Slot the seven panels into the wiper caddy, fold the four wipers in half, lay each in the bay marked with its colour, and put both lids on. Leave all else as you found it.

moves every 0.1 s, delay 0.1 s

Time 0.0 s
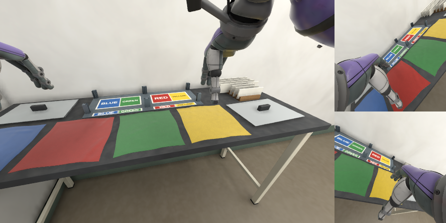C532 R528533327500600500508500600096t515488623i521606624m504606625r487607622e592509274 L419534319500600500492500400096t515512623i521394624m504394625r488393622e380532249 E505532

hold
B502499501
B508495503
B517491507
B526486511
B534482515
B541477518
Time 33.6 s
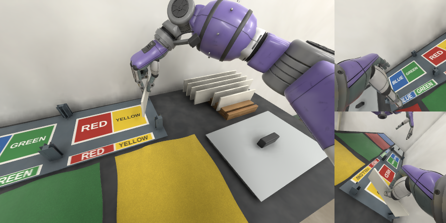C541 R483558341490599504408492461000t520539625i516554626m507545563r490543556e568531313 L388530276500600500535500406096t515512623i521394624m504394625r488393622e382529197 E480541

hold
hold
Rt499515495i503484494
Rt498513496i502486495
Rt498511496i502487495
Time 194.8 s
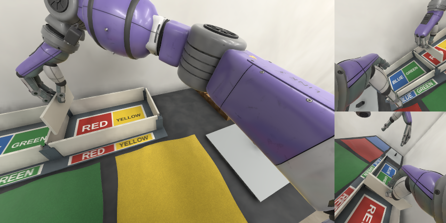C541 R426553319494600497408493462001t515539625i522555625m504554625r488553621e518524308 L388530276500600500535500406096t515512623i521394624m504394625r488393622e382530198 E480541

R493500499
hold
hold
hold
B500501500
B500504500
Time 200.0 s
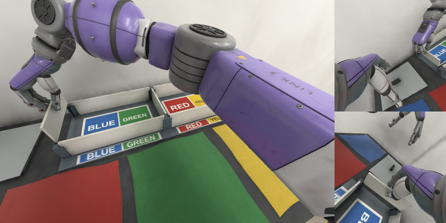C541 R423559317494600503411496455001t515539625i522555625m504554625r488553621e515523306 L388531276500600500535500406096t515512623i521394624m504394625r488393622e382530197 E480541

hold
R501500500r500498499
R501502500501501501500
R500504500
R500504500
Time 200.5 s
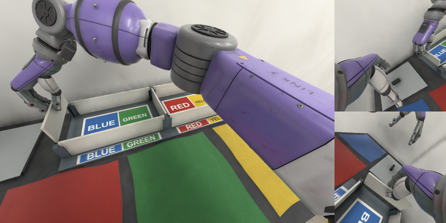C541 R423559317493600504410496456001t515539625i522555625m504554625r488553621e516523307 L388531276500600500535500406096t515512623i521394624m504394625r488393622e382530197 E480541

R500504498
R501503498
R501502498
hold
R500500499
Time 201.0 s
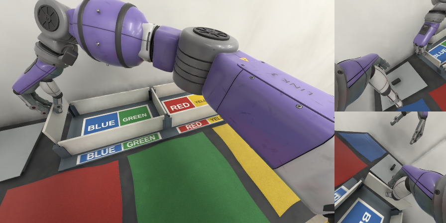C541 R423561316493600504410495456001t515539625i522555625m504554625r488553621e517524307 L388530276500600500535500406096t515512623i521394624m504394625r488393622e382530197 E480541

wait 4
R500500500
R500501500499500499500
R500501501498499499500
R500501501
R500501501498500499500
R499502500498500499500
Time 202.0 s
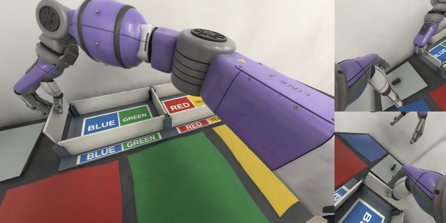C541 R423561316494600503411495456001t515539625i522555625m504554625r488553621e516525307 L388531276500600500535500406096t515512623i521394624m504394625r488393622e382530197 E480541

R499502501498500499500
R500502501498500499500
R500502501498500499500
R499503501
R499503501499500500500
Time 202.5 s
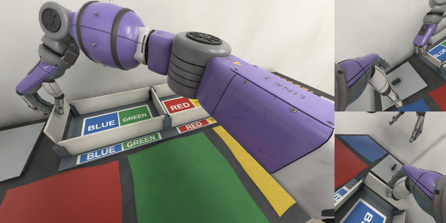C541 R423562316495600499410495456001t515539625i522555625m504554625r488553621e514526306 L388531276500600500535500406096t515512623i521394624m504394625r488393622e382530197 E480541

R500503501499500500500
R500502501
hold
R500500500
hold
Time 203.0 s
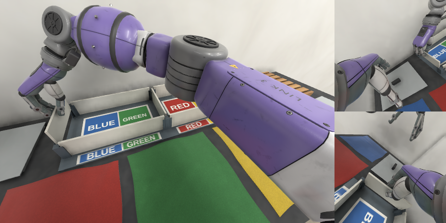C541 R423564317496600497411495456001t515539625i522555625m504554625r488553621e513527306 L388531276500600500535500406096t515512623i521394624m504394625r488393622e382530197 E480541

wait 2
R500501500
hold
R500502500
R500502500
R500504500
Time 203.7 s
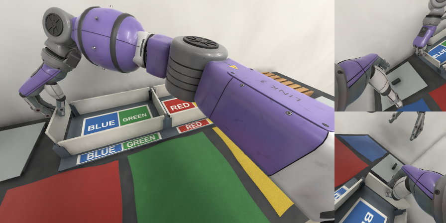C541 R423564317496600497410495456001t515539625i522555625m504554625r488553621e513527306 L388530276500600500535500406096t515512623i521394624m504394625r488393622e382530197 E480541

R500505500
R500506500
R500505500
R500505500
R500506500
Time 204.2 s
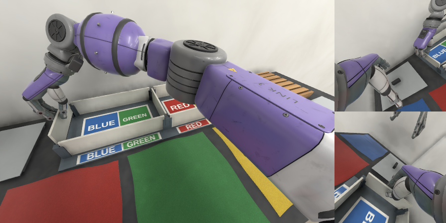C541 R423567317496600498410495456001t515539625i522555625m504554625r488553621e513529306 L388530276500600500535500406096t515512623i521394624m504394625r488393622e382530197 E480541

R500506500
R500506500
R500506500
R500506500
R500505500
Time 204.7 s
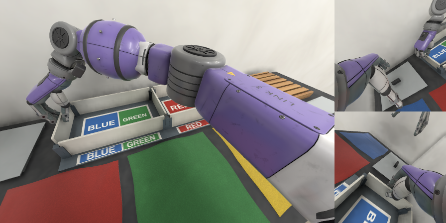C541 R423570317496600497410495456001t515539625i522555625m504554625r488553621e514531306 L388530276500600500535500406096t515512623i521394624m504394625r488393622e382530197 E480541

R500505500
R500506500
R500505500
R500504500
R500502500
